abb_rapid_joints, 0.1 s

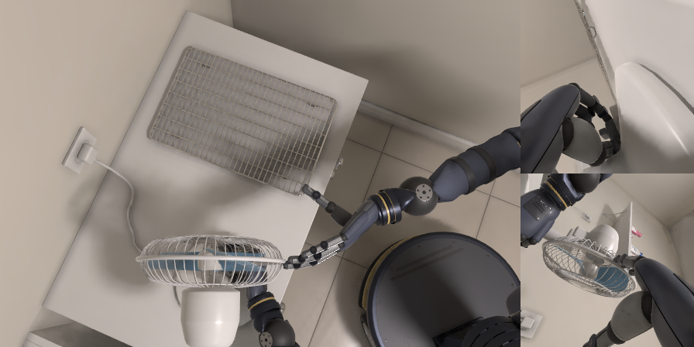R joints 72 -19 -88 76 -18 -7 5, 402 429 268, 64 77 -1, -76 64 12, 96, tips 15 -12 123, 24 127 113, 4 134 118, -15 127 113, -33 115 94. L joints -57 55 35 106 10 3 -24, 414 587 49, 70 62 -36, -67 74 0, 14, tips 16 -27 124, 16 -66 125, 6 -45 63, -10 -43 56, -22 -41 51. Torso joints 653. Camera 325 537 1207, 19 -8 -98, -38 -92 0
T_ROB_R: MoveAbsJ [71.9,-19.0,-87.6,75.7,-18.1,-6.6,4.8], vmax, fine, tool0;
T_ROB_R: g_MoveTo 96.0;
T_ROB_R: Set_thumb [15.2,-12.4,122.8];
T_ROB_R: Set_index [24.0,127.5,112.5];
T_ROB_R: Set_middle [4.5,134.4,117.7];
T_ROB_R: Set_ring [-15.1,127.0,112.9];
T_ROB_R: Set_little [-33.4,115.1,94.4];
T_ROB_L: MoveAbsJ [-57.0,54.6,35.4,106.2,10.1,3.4,-24.3], vmax, fine, tool0;
T_ROB_L: g_MoveTo 13.7;
T_ROB_L: Set_thumb [16.0,-27.0,124.3];
T_ROB_L: Set_index [16.1,-66.1,125.3];
T_ROB_L: Set_middle [6.4,-45.3,62.5];
T_ROB_L: Set_ring [-10.4,-43.0,55.8];
T_ROB_L: Set_little [-21.9,-41.5,50.6];
Set_torso [653.2];

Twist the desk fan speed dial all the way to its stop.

T_ROB_R: MoveAbsJ [71.9,-19.2,-87.6,75.3,-18.1,-7.0,4.8], vmax, fine, tool0;
T_ROB_R: Set_thumb [14.9,-12.0,123.1];
T_ROB_R: Set_index [24.0,126.5,112.5];
T_ROB_R: Set_middle [-4.5,122.4,122.7];
T_ROB_R: Set_ring [-15.0,127.1,112.9];
T_ROB_R: Set_little [-33.4,114.5,94.9];
T_ROB_L: MoveAbsJ [-56.9,54.8,35.1,105.8,10.1,3.9,-24.3], vmax, fine, tool0;
T_ROB_L: g_MoveTo 0.0;
T_ROB_L: Set_thumb [17.3,-50.6,117.0];
T_ROB_L: Set_index [18.8,-46.5,118.3];
T_ROB_L: Set_middle [6.5,-44.5,63.1];
T_ROB_L: Set_ring [-10.6,-43.2,55.6];
T_ROB_L: Set_little [-21.5,-41.5,50.6];
